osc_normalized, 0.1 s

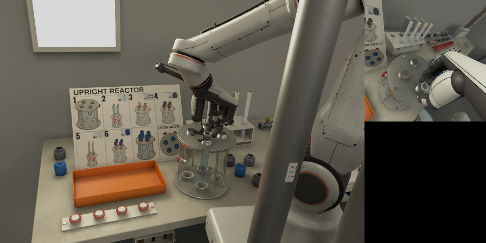R 395 152 224, 0 0 -100, 62 -78 0, 29, tips 21 43 176, 34 92 178, 9 95 177, -14 57 89, -31 56 80. Base. Camera -405 374 642, 89 -16 -42, -15 -99 7

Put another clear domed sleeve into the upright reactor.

[0.020, -0.011, 0.056, -0.001, 0.000, 0.007, 0.44, -0.001, -0.006, 0.000, 0.000, 0.000, 0.000, 0.000, 0.000, 0.000, 0.000, 0.001, 0.009, 0.000, 0.000, 0.009, 0.000, 0.000, 0.000]
